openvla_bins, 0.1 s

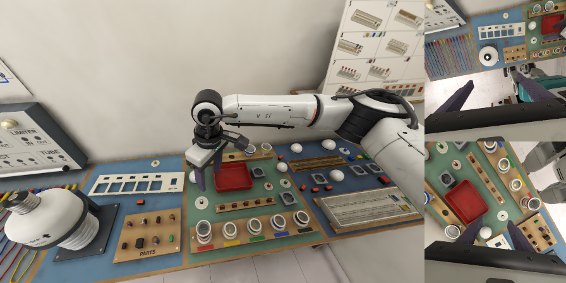R -8 119 478, 0 73 68, -59 55 -59, 72. L -368 20 126, 0 73 68, 99 -7 7, 128. Base. Head -6 43. Camera 551, 0 -73 -68

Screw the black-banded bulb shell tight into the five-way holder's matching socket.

129 121 135 128 100 102 144 128 128 128 128 128 128 255 128 128 128 128 128
